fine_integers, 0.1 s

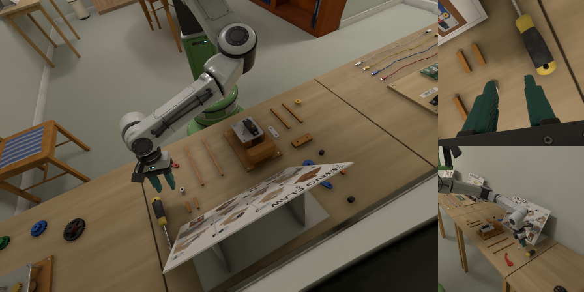R 854 -166 79, 31 0 -95, 4 -100 1, 36. Base. Camera 1143 67 648, -58 -6 -81, 11 98 -15
85416,-16640,7948,30976,680,4925,3561,0,0,0

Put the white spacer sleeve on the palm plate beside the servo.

83077,-13596,7606,30661,-2096,5102,3561,-9,-1,-2
